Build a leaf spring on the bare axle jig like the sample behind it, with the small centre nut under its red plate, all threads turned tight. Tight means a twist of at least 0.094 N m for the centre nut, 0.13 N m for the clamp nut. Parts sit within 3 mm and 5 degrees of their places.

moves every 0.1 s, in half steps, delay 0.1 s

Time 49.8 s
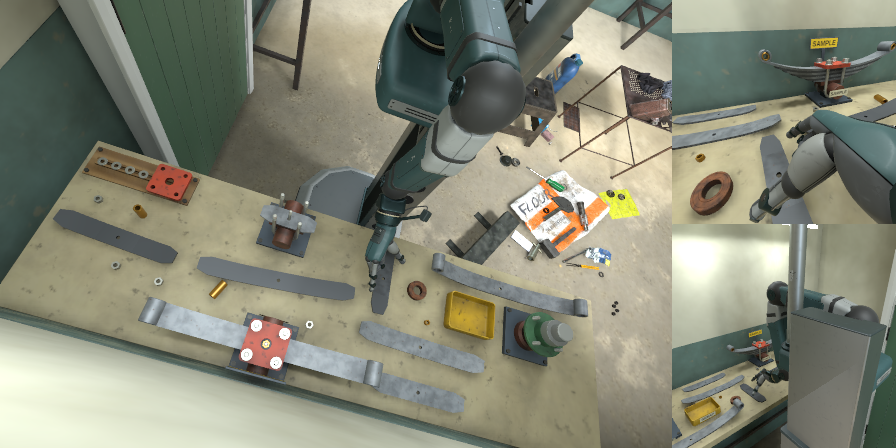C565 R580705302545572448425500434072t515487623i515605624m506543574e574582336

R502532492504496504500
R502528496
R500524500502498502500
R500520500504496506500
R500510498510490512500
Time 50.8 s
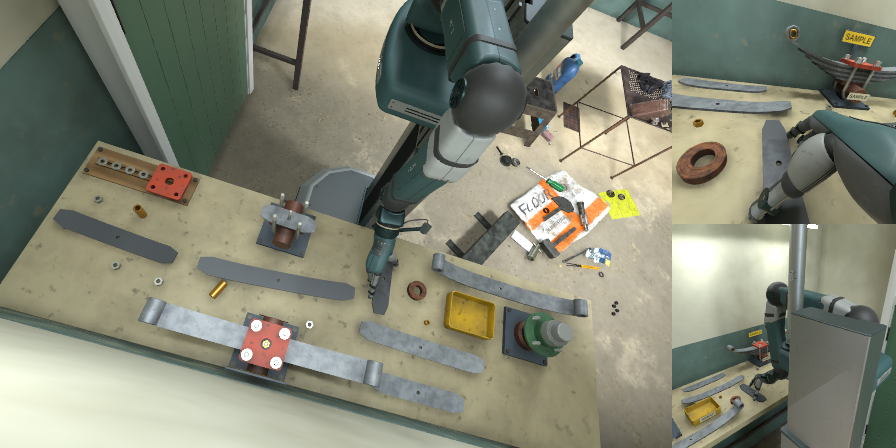C565 R580713300538587469437500422072t516487623i515606624m506543574e575581336

R504498496514470524500t499501500
R506498496514470524500
R506498496512470524500
R506500496510468524500
R506500498508468524500i501499500
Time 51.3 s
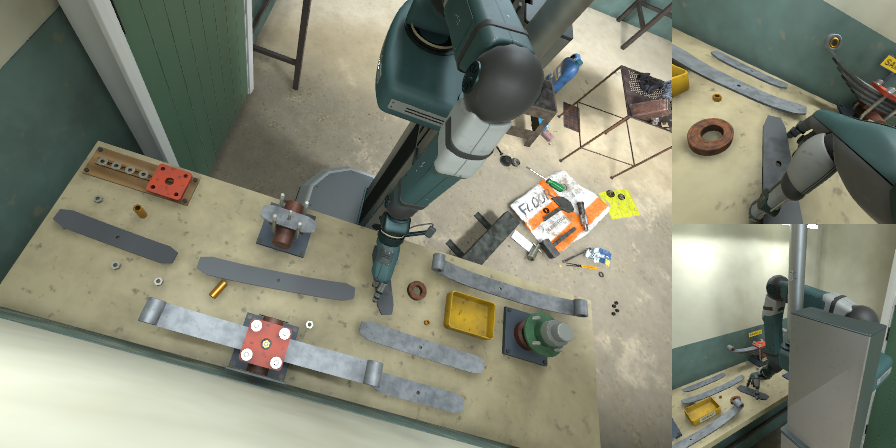C565 R580713300524597489459500409072t516488623i515606623m506543574e576575337

R506498498506468522500t498501500
R506498500504468522500
R506500500504466522500
R508500500502466522500
R508498500500470520500
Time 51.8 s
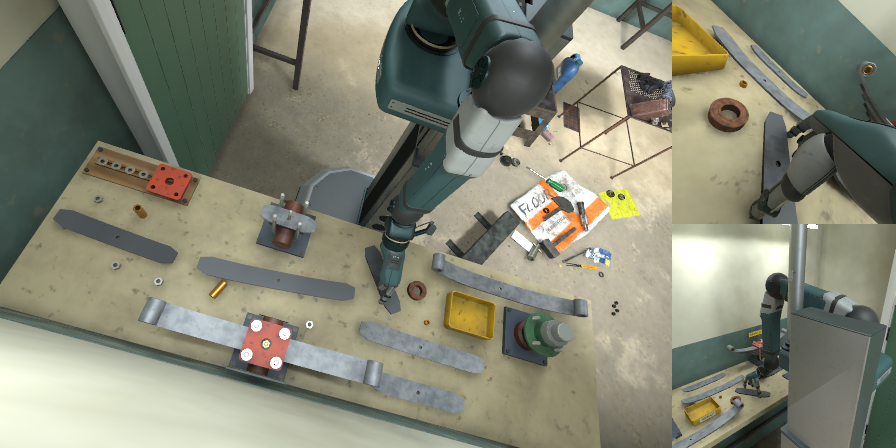C565 R580713300504600499487499401072t515488623i515606623m506543574e578573338

R504492500500480514500i501498501
R502486500500494504500t499501499i501496501
R498482502500512492500t500501500i500498501
R496482502498524484500t501499500i500501500
R494484502498530480500t501499501i499503500
